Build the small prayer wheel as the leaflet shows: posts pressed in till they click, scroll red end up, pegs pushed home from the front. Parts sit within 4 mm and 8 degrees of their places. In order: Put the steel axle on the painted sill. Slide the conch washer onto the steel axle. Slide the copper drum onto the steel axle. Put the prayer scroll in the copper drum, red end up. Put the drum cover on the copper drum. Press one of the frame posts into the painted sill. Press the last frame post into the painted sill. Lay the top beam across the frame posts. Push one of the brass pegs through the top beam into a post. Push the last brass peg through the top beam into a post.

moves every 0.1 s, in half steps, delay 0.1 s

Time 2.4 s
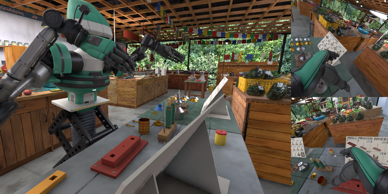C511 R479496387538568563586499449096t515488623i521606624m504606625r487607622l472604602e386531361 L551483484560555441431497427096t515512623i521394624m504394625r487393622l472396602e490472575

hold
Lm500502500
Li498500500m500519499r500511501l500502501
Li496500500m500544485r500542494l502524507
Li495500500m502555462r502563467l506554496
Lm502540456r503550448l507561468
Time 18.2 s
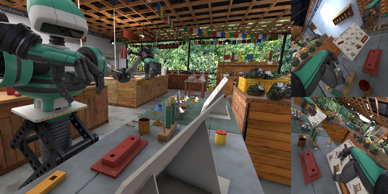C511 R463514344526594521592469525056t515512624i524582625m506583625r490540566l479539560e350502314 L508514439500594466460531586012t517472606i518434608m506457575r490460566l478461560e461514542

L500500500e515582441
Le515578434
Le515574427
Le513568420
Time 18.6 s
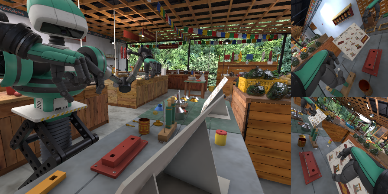C511 R463514344526594521592469525056t515512624i524582625m506583625r490540566l479539560e349502314 L508514440500594466460531586012t517472606i518434608m506457575r490460566l478461560e464530530

L500500500e510562415
Le510554411
L498500501e508546408
Le507540403
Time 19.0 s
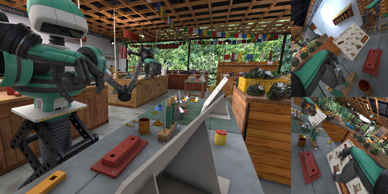C511 R463514344526594521592469525056t515512624i524582625m506583625r490540566l479539560e349502314 L508514440501594466460531586012t517472606i518434608m506457575r490460566l478461560e466543513

Le506526423
L499500498
hold
hold
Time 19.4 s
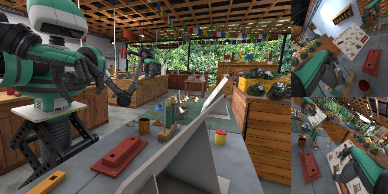C511 R463514344526594521592469525056t515512624i524582625m506583625r490540566l479539560e350502314 L508514439501594466460531586012t517472606i518434608m506457575r490460566l478461560e467549499

R501506497501498497500 L501510490509498487500e498492530
R503512493500498493500 L502524477517496475500e493488545
R504518491499498491500 L501532471525494468500
R504518491498498489500 L501532471524494466500
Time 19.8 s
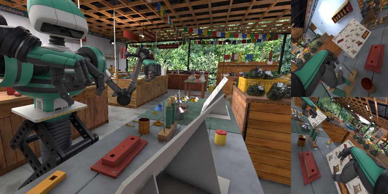C511 R463515343529593522591466526056t515512624i524582625m506583625r490540566l479539560e349504315 L509517437511596474462528588012t517472606i518434608m506457575r490460566l478461560e467548504

R502520489500496488500 L502532473524494466500
R502522489500496488500 L503534472522494467500
R504522491501496490500 L503534472522492467500
R504520491500498488500 L502534473524492466500
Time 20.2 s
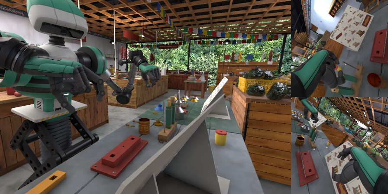C511 R464519341535591522587460528056t515512624i524582625m506583625r490540566l479539560e348511317 L510523432534594491463522590012t517472606i518434608m506457575r490460566l478461560e466547508

R502520489500498488500 L502532473524494466500
R502520489500496488500 L503532472524494466500
R505520490501496490500 L503534472522494467500
R505520490500496488500 L503536472522494467500e495512484
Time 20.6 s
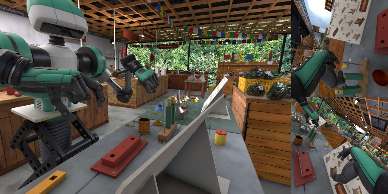C511 R465523339542588523583453530056t515512624i524582625m506583625r490540566l479539560e347518320 L511530427554584508463515592012t517472606i518434608m506457575r490460566l478461560e467545510

R504520491498496489500 L503536472524494466500e492518479
R504522491498496489500 L503536472524494466500e494514480
R504520491501498490500 L504536473524494466500e499508484
R502520489501498490500 L504536473524494466500
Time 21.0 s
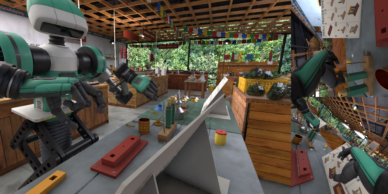C511 R467527337547585524578447533056t515512624i524582625m506583625r490540566l479539560e346523322 L513536422571567523462509592012t517472606i518434608m506457575r490460566l478461560e466547506

R504518491499498491500 L504536473524494466500
R502514492499496491500 L504538473524494466500
R503512493500498493500 L507538474522494467500
R501510494501498494500 L506534475520496468500
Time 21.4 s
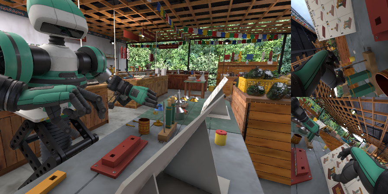C511 R467530335552581525574442534056t515512624i524582625m506583625r490540566l479539560e346528325 L514543417582544536459503591012t517472606i518434608m506457575r490460566l478461560e466549502

R501506497 L504522483513498480500
L501508494506498491500
L501500502
hold
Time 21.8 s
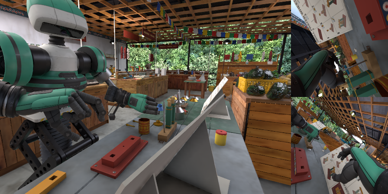C511 R468532335554580526573441534056t515512624i524582625m506583625r490540566l479539560e346531327 L515546415586531541457500590012t517472606i518434608m506457575r490460566l478461560e466550498

hold
L518504505
L534510509
L542514514
L538514516
